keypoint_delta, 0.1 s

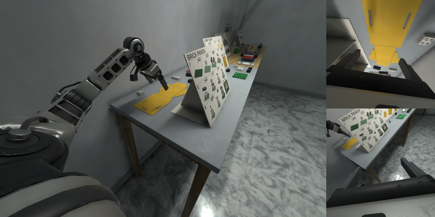R 332 90 45, -4 54 84, 100 -3 7, 110. L -27 243 554, 40 86 33, -67 3 74, 110. Base. Head 38 36. Camera 345, 0 58 81, 100 0 0

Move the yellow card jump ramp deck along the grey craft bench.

R500500500500500500500500500 L531528533471500500495506525
